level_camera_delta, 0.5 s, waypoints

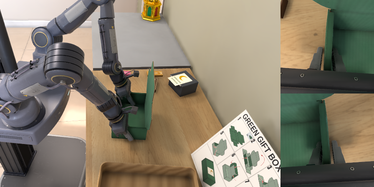R 28 821 666, 48 88 0, -1 0 -100, 20. L 33 820 889, 49 87 -2, -2 -1 -100, 20. Base. Camera 842, 6 65 76, 100 -9 0

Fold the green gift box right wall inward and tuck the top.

R502517499500501497494 L503513501501499498493 B500500500
